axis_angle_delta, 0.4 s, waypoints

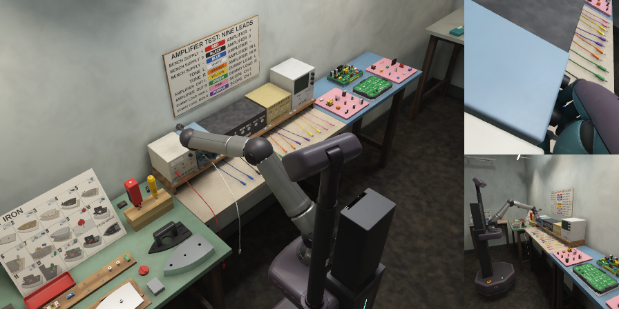R 700 -9 906, 23 6 -97, -1 -100 -7, 0, tips 15 37 106, 18 56 109, 7 45 62, -10 43 57, -22 42 51. Base. Camera -466 764 2113, 59 -47 -65, -66 -75 -6

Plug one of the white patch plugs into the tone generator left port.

position: 0.6 0.1 0.1; rotation: 0.25 -0.04 0.97 0.7; gripper: 0.1; thumb: 0.6 1.9 -1.2; index: 0.5 -2.0 -1.5; middle: 0.0 0.0 0.0; ring: 0.0 0.0 0.0; little: 0.0 0.0 0.0
base: 0.0 0.0 0.0
